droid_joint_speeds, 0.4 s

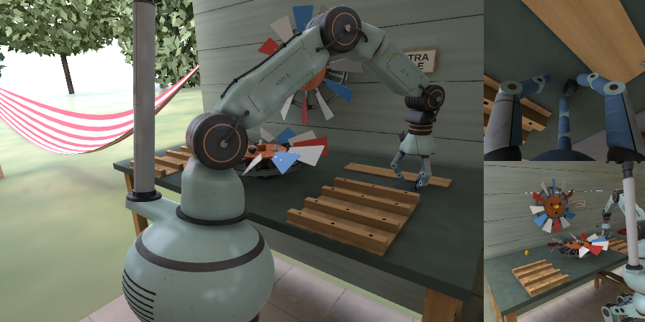R joints 30 41 77 7 53 45, 498 -294 22, 1 0 -100, 21 -98 0, 47, tips 0 -31 146, 27 16 147, -27 15 147. Torso joints 200. Base. Camera -472 -474 390, 70 64 -31, 66 -75 -6

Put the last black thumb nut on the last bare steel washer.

[0.00, 0.02, 0.01, 0.00, -0.03, 0.00, 0.78, 0.000, 0.021, 0.000, -0.019, -0.013, 0.000, 0.019, -0.010, -0.001, 0.000, 0.000, 0.000, 0.000]
